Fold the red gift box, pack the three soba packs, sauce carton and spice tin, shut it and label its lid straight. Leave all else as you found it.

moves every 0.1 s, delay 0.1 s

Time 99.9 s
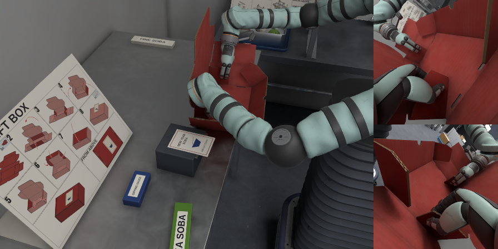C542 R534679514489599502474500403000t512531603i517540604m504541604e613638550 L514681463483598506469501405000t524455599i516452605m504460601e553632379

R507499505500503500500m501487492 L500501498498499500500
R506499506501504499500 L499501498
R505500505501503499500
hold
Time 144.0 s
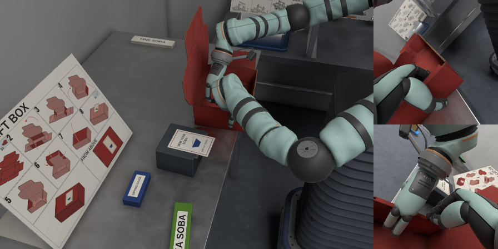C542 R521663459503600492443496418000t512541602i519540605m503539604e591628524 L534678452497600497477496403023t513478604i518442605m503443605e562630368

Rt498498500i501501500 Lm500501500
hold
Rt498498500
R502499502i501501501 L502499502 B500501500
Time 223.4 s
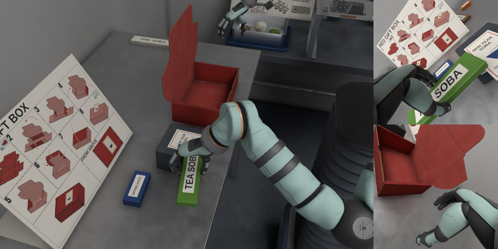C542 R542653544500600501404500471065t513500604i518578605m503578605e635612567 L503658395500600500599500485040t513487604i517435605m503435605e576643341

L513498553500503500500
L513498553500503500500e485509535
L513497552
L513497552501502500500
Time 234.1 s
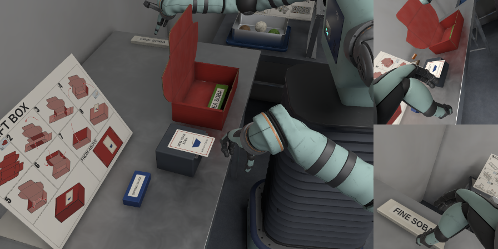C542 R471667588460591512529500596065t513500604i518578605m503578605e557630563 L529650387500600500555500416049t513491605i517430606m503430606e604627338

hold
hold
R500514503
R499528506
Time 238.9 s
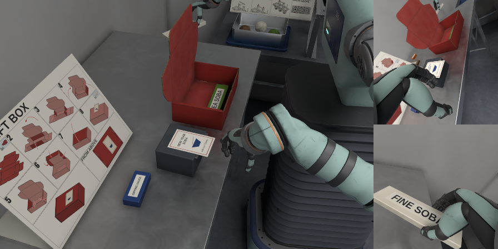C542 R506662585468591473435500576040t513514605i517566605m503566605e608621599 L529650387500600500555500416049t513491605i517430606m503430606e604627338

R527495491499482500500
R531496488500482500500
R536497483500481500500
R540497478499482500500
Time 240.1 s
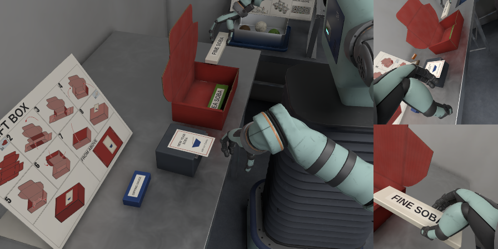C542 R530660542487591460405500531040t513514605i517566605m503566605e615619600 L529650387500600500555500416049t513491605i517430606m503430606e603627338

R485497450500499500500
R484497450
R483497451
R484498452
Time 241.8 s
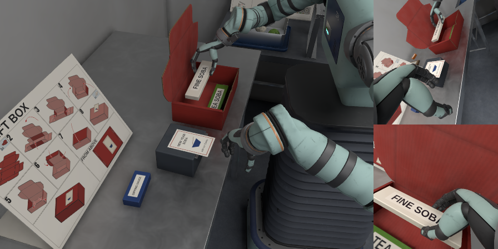C542 R513662498487591460405500530040t513514605i517566605m503566605e576645571 L529650387500600500555500416049t513491605i517430606m503430606e604627338

hold
hold
R501499501
R500505501
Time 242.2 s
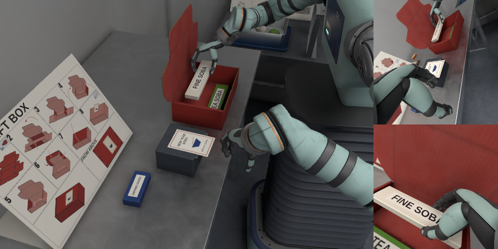C542 R513662498487591460405500530040t513514605i517566605m503566605e577645571 L529650387500600500555500416049t513491605i517430606m503430606e604627338

R500517502
R500525502
R501527502
R501526501
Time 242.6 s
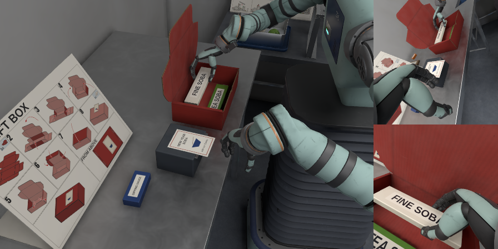C542 R512672499487591460405500530040t513514605i517566605m503566605e581648571 L529650387500600500555500416049t513491605i517430606m503430606e604627338

R501525501
R501520501
R502514501
R502508500
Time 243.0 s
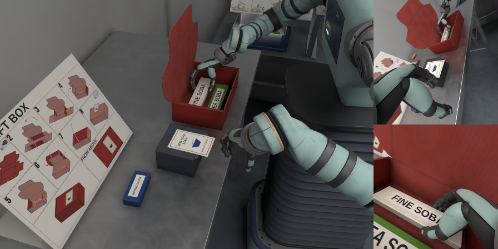C542 R513682499487591460405500530040t513514605i517566605m503566605e584652570 L529650387500600500555500416049t513491605i517430606m503430606e604627338

R501503501
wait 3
Rt500510498i500494499m500496499
Rt501500500i500499500m500499500
Rt500499500i500501500m500501500
Rt500499500i500502500m500502500
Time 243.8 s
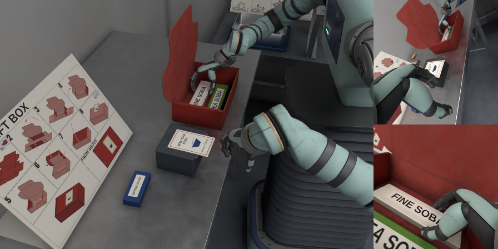C542 R513683499487591460405500530042t513512605i517567605m503566605e585652570 L529650387500600500555500416049t513491605i517430606m503430606e604627338

Rt500499500i500503500m500503500
Rt500498500i500503500m500503500
Rt500498500
Rt500497500i500501500
Rt500498500
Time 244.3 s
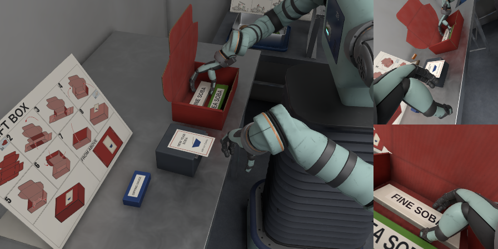C542 R513683499487591460405500530049t513509605i517570605m503570605e585652570 L529650387500600500555500416049t513491605i517430606m503430606e604627338

Rt500499500
R501499500
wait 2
R502484500e495494503 L498499500496506502500t500506500i500494500m500494500
R504467500t500499500e490491504 L496500500492513504500t500508500i500491500m500492500
R508458498500501500500e489491502 L494501501491515505500
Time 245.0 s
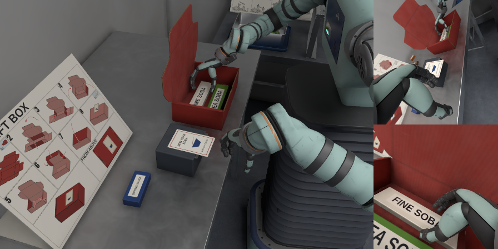C542 R513676499487591460405500530049t513508605i517570605m503570605e583650571 L528651386497600494546497412058t513496605i517425606m503425606e601626337

R513455496500500500500e488491501 L493502502491515505500
R514458497502495500500 L494501502491515505500
R513466499504491501500 L494500502491515505500
R510475500505487501500 L493499502491515505500
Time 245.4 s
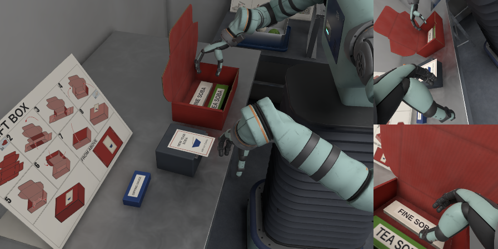C542 R518659498489592462403498525050t513508605i517570605m503570605e578645572 L524652386487598483525486404065t513499605i517422606m503422606e595625338

R507484501506485501500t500501500 L493499501491514505500
R505489503507484501500 L493499500491514505500
R504490503507484501500 L492498500491515505500
R504490502506484501500 L492498500491515504500e485500503
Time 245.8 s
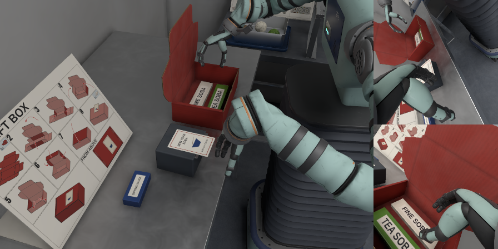C542 R521654499495595470400495501049t513509605i517570605m503570605e575638577 L520652386475593474505474404065t513499605i517422606m503422606e589623338

R504491502506484502500 L493498499491515504500
R504492503506484502500 L493497499490515504500
R504491503506484501500 L492497499490514504500
R504492503507484501500 L492496498490514504500
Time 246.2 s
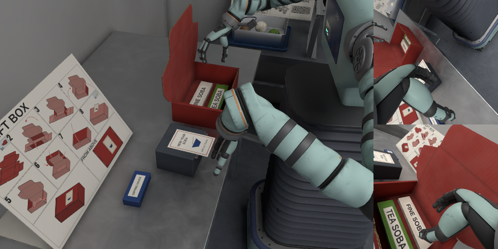C542 R522651500499598478403494476049t513509605i517570605m503570605e574632580 L516652385463587467486460409065t513499605i517422606m503422606e583622339

R504492503507484501500 L492496497490515504500
R504493503506485501500 L492495497490515503500
R504493502506485502500 L492494497490514503500
R504492502506484502500 L492494496490514503500e489499504
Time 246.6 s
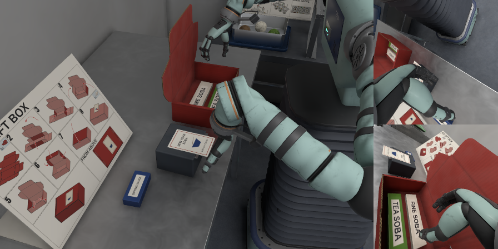C542 R523648501501599489412495453049t513509605i517570605m503570605e573627582 L511650383451580464469446422065t513499605i517422606m503422606e578619340

R504492503507484501500 L492494496490514503500e490500504
R505492503507484501500 L491493496490515502500e489498504
R505493502506486501500 L491493495489515502500
R503495501503491501500 L492492495489514502500
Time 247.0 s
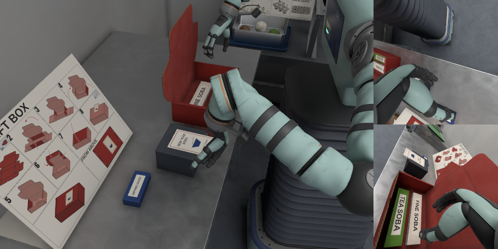C542 R525646502500600499425500434049t513509605i517570605m503570605e571622583 L506648381441572465455434440065t513499605i517422606m503422606e574618341

L492491494489514502500
R501499501500500500500 L492491494489514501500
L492490494489513501500
L492490493488513500500
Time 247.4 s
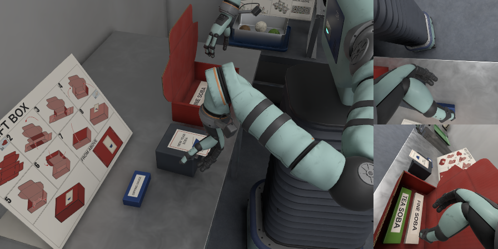C542 R525645503500600500427500432049t513509605i517570605m503570605e571621583 L502644378432566467446425463065t513499605i517422606m503422606e570616342

L492489492488514500500
L492488492488514500500
L493488492488513500500e493498503
L493488491488513499500e493498503
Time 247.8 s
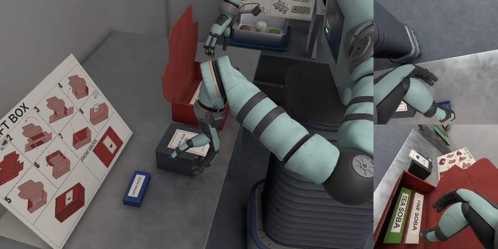C542 R525645502500600500427500432049t513509605i517570605m503570605e571621583 L498640375426560470440421489065t513499605i517422606m503422606e568613343

L493487491488513498500e493496503
L493486490487512498500
L494485490487512498500
L494485490487512498500
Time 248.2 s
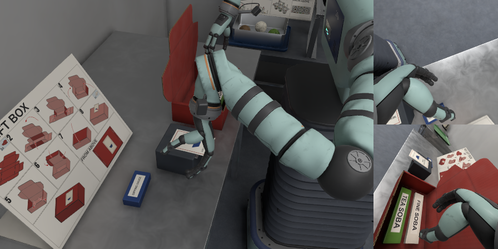C542 R525645502500600500427500432049t513509605i517570605m503570605e571621583 L494634370423558474437424517065t513499605i517422606m503422606e565610343

L494485489487512497500e496490500
L495484488487511496500e497484499
L496483488487511496500e499482498
L497482487486511496500e501483498
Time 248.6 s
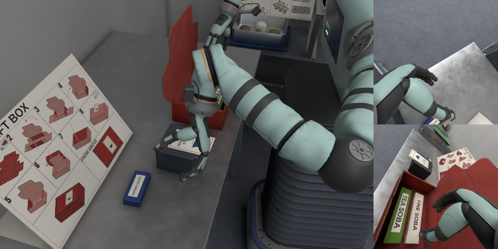C542 R525645502500600500427500432049t513509605i517570605m503570605e571621584 L491628365422557476439433542065t513499605i517422606m503422606e565603343

L497483487486510495500e500487499
L498482486487510494500e499487500
L498482485487510493500e501485499
L499481485486509493500e502484499
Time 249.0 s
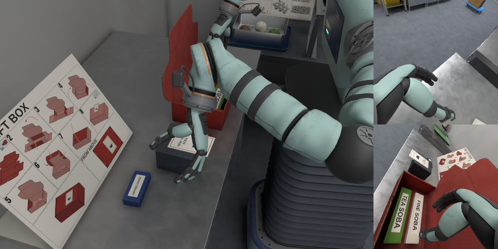C542 R525645502500600500427500432049t513509605i517570605m503570605e571622584 L490621359424560477441450564065t513499605i517422606m503422606e565597342

L500480485486508492500e502485499
L502480484486508491500e501488500
L502480483487507491500e503488499
L503480482487507491500e503487499
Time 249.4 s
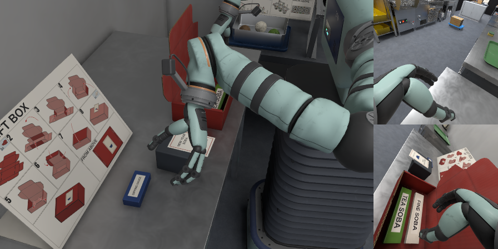C542 R525645502500600500427500432049t513509605i517570605m503570605e571621584 L490613351429565473445472579065t513499605i517422606m503422606e567590342

L505480481487507490500e506486499
L506480481487506489500e505485500
L507481482488504489500e505491499
L505488490493502494500
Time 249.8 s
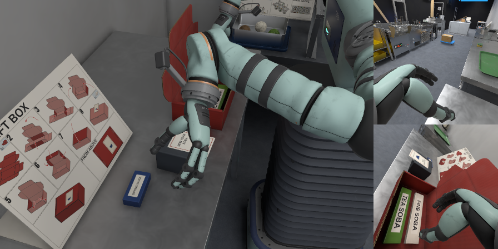C542 R525645502500600500427500432049t513509605i517570605m503570605e571622584 L492605343438570466450497587065t513499605i517422606m503422606e570584341

L502495497497501498500
hold
hold
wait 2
L502498502
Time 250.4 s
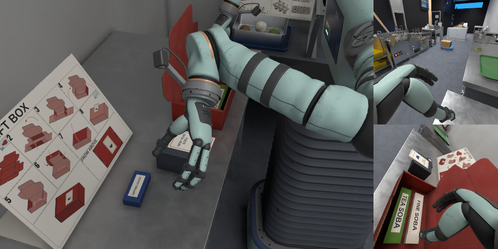C542 R525645502500600500427500432049t513509605i517570605m503570605e571622584 L492604342439571465451500587065t513499605i517422606m503422606e570584341

L502498503
L501498502
hold
hold
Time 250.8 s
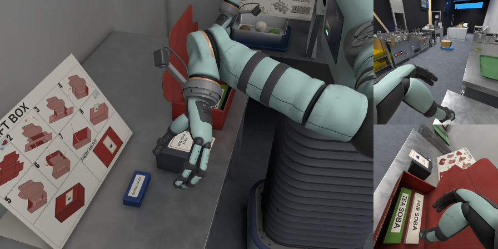C542 R525645502500600500427500432049t513509605i517570605m503570605e571622584 L492604342439571465451500587065t513499605i517422606m503422606e570584341

hold
B499502497
B498505490
B497509482
B495513474
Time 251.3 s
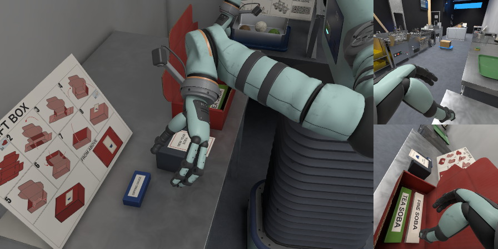C542 R526645503500600500426500433049t513509605i517570605m503570605e575622583 L490604344438571466452500588065t513499605i517422606m503422606e567584340

B493517467
B492520460
B491524453
B489527447
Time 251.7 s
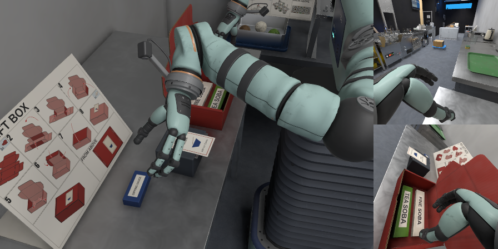C542 R533645505500600500419500442049t513509605i517570605m503570605e592622579 L480604350435571473462500593065t513499605i517422606m503422606e554584339

B488530441
B488533436
B487536431
B486538427
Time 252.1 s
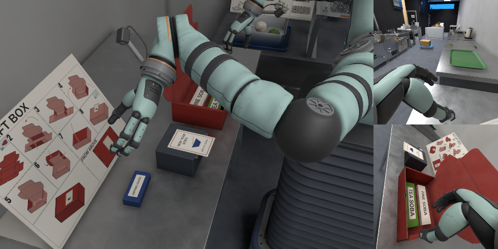C542 R545645507500600500409500458049t513509605i517570605m503570605e617622568 L464604365431571486480500598065t513499605i517422606m503422606e534584340

B486540424
B486541421
B486542419
B485542418
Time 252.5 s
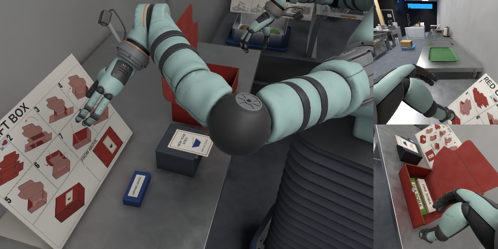C542 R560645506500600500402500480049t513509605i517570605m503570605e645622548 L448604386429571502504500600065t513499605i517422606m503422606e510584346

B485543417
B485543418
B485542419
B486541421
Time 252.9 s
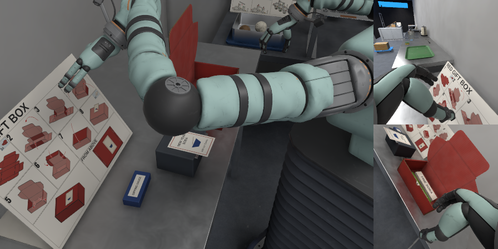C542 R575645501500600500400500505049t513509605i517570605m503570605e668622520 L437604414432571520529500596065t513499605i517422606m503422606e486584359

B487540424
B487538427
B487536430
B487534434
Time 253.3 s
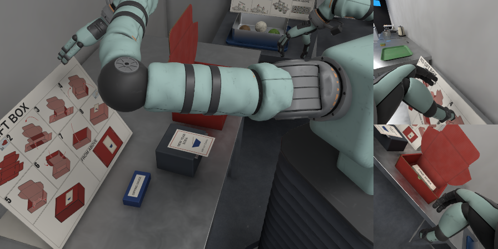C542 R587645493500600500404500528049t513509605i517570605m503570605e682622491 L432604440439571535550500587065t513499605i517422606m503422606e469584375

B488531440
B490527446
B491524452
B492521459
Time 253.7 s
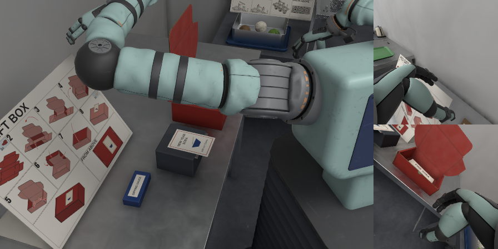C542 R595645485500600500411500545049t513509605i517570605m503570605e688622468 L434604461446571546565500576065t513499605i517422606m503422606e459584389

B493518465
B494514473
B496510481
B498506488
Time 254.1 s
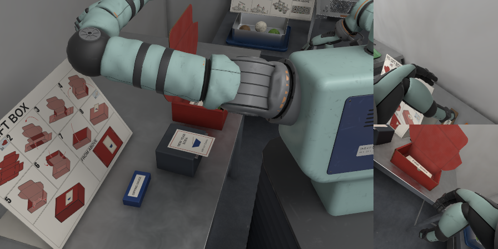C542 R599645481500600500415500553049t513509605i517570605m503570605e690622456 L436604472451571551572500570065t513499605i517422606m503422606e454584397

hold
hold
hold
hold
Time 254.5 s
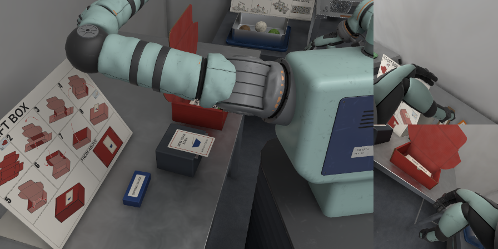C542 R600646480500600500416500555049t513509605i517570605m503570605e690622455 L437604474451571551573500569065t513499605i517422606m503422606e454584398

hold
L497515503497499497500
L495532509495497494500
L494539511494497494500
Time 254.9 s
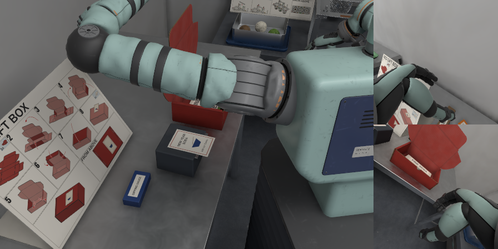C542 R600645480500600500416500555049t513509605i517570605m503570605e690622455 L436609475453574549572500570065t513499605i517422606m503422606e454587401

L494538511494497494500
L494537510494497493500
L494537509494497493500
L494536507494496494500
